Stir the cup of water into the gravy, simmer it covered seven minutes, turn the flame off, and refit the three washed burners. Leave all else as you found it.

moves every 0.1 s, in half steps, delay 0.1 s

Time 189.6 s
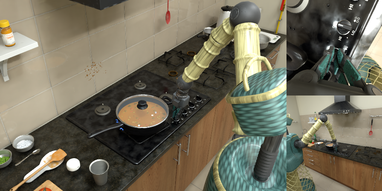C535 R544764571488599506575513435012e598603527

hold
hold
hold
hold
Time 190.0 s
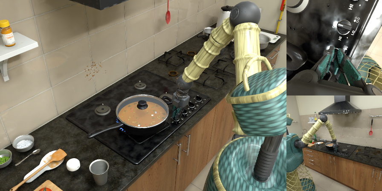C535 R544764571488599506575513435012e598603527

hold
hold
hold
hold
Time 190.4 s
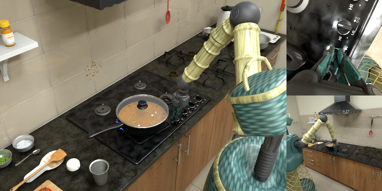C535 R544764571488599506575513435012e597603527

hold
hold
hold
hold
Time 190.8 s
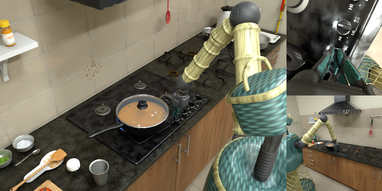C535 R544764571488599506575513435012e598603527

hold
hold
hold
hold
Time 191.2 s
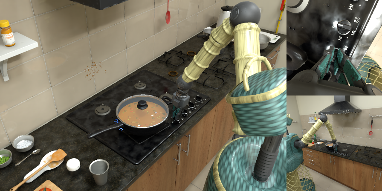C535 R544764571488599506575513435012e598603527

hold
hold
hold
hold
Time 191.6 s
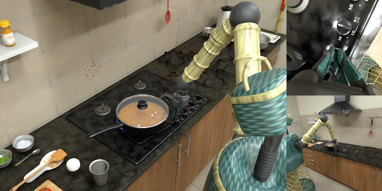C535 R544764571488599506575513435012e597603527

hold
hold
hold
hold
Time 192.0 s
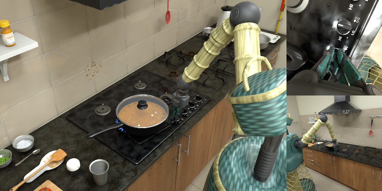C535 R544764571488599506575513435012e598603527

hold
hold
hold
hold
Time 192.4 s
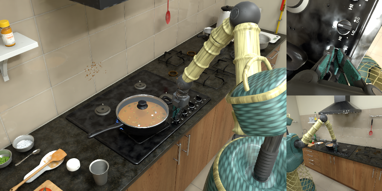C535 R544764571488599506575513435012e598603527

hold
hold
hold
hold
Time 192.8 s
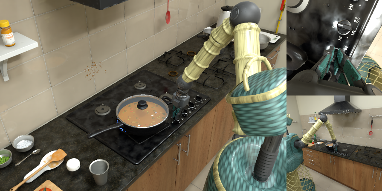C535 R544764571488599506575513435012e597603527

hold
hold
hold
hold
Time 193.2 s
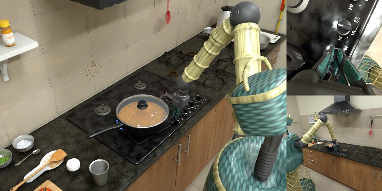C535 R544764571488599506575513435012e598603527

hold
hold
hold
hold
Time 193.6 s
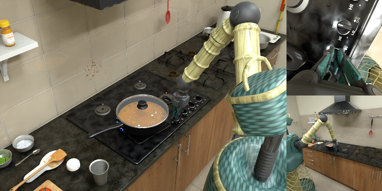C535 R544764571488599506575513435012e598603527

hold
hold
hold
hold
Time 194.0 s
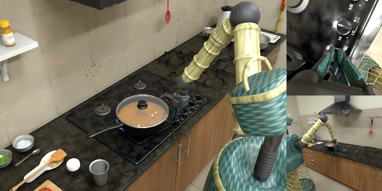C535 R544764571488599506575513435012e597603527

hold
hold
hold
hold
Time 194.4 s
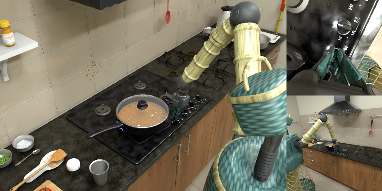C535 R544764571488599506575513435012e598603527

hold
hold
hold
hold
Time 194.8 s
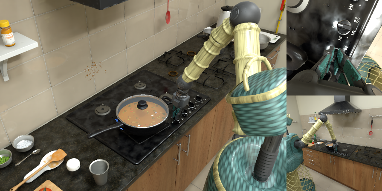C535 R544764571488599506575513435012e598603527

hold
hold
hold
hold
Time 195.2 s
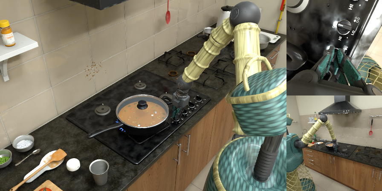C535 R544764571488599506575513435012e597603527

hold
hold
hold
hold
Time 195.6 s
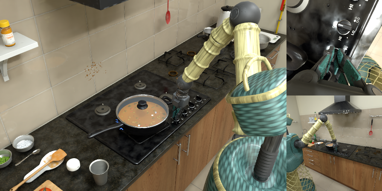C535 R544764571488599506575513435012e598603527

hold
hold
hold
hold
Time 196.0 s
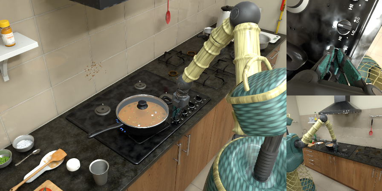C535 R544764571488599506575513435012e598603527

hold
hold
hold
hold
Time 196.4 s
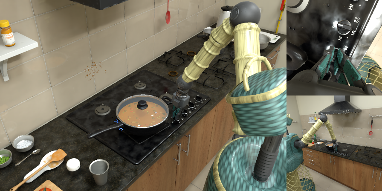C535 R544764571488599506575513435012e598603527

hold
hold
hold
R500500497
